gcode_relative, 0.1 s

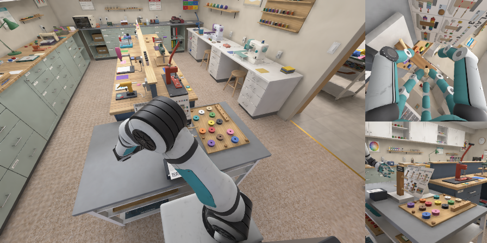R 533 151 216, 52 -75 -41, -8 -52 85, 57, tips 0 -53 147, 50 -17 147, 7 10 148, -26 36 147, -11 -3 148. Base. Camera 19 166 843, 67 -20 -71, -28 -96 0

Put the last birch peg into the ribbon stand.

G91 G1 X6.5 Y-4.1 Z-3.6 A0.7 B0.1 C0.4 S53.2
